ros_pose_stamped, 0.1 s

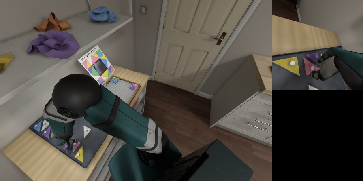R 379 345 53, 1 -28 -96, 45 86 -24, 12, tips 15 28 125, 15 66 125, 7 44 74. Base. Camera 4 130 769, 54 -37 -76, -56 -83 0
pose: {position: {x: 0.3785, y: 0.3446, z: 0.0527}, orientation: {x: 0.227, y: 0.964, z: -0.135, w: 0.037}}
gripper: {position: 0.0119}
thumb: {thumb_x: 0.0147, thumb_y: 0.0278, thumb_z: 0.1248}
index: {index_x: 0.0150, index_y: 0.0656, index_z: 0.1252}
middle: {middle_x: 0.0068, middle_y: 0.0437, middle_z: 0.0738}
base: {forward: 0.0000, left: 0.0000, turn_left: 0.000}

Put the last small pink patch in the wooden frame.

pose: {position: {x: 0.3783, y: 0.3447, z: 0.0503}, orientation: {x: 0.228, y: 0.963, z: -0.135, w: 0.039}}
gripper: {position: 0.0117}
thumb: {thumb_x: 0.0148, thumb_y: 0.0275, thumb_z: 0.1249}
index: {index_x: 0.0150, index_y: 0.0660, index_z: 0.1252}
middle: {middle_x: 0.0067, middle_y: 0.0437, middle_z: 0.0735}
